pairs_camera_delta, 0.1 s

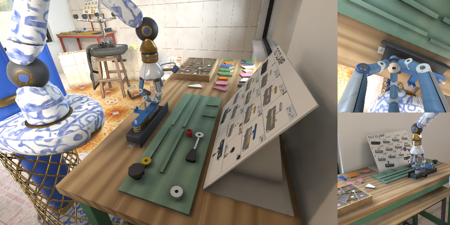R -58 -56 705, 5 85 52, -49 47 -73, 23, tips 0 -19 146, 17 10 146, -17 11 146. Base. Camera 1246, -6 -85 -52

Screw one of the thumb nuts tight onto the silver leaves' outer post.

position x=-2 y=-1 z=+0 rotation rx=+1.3 ry=+19.2 rz=+11.7 grip=-14 thumb thumb_x=+0 thumb_y=+2 thumb_z=-1 index index_x=-4 index_y=-1 index_z=-1 middle middle_x=+3 middle_y=-2 middle_z=-1 | base forward=+0 left=+0 turn_left=+0.0
